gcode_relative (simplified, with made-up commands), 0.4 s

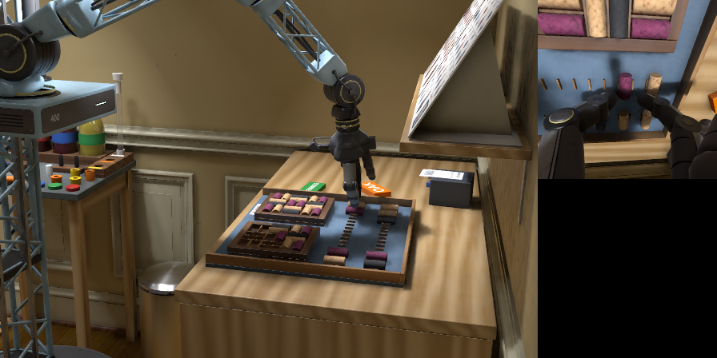R 827 276 64, 13 9 -99, -8 99 8, 27, tips 0 -26 176, 30 125 157, 0 25 178, -30 119 162. Camera 1170 -1504 616, -30 91 -27, 95 31 1

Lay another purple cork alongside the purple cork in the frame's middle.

G91 G1 X0.5 Y0.2 Z-1.9 A0.1 B-0.1 C0.2 S28.2
M100 (ring) 0.0 -2.5 2.1
